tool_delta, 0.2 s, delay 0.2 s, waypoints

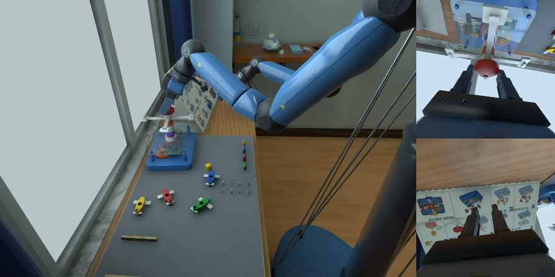R 39 534 1174, -75 66 2, -3 0 -100, 30. L -169 418 843, -50 86 5, -10 0 -100, 53. Base. Camera 1502, -2 55 83, 100 4 0

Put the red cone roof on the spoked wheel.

R500500500 L504500505501501501509 B500500500
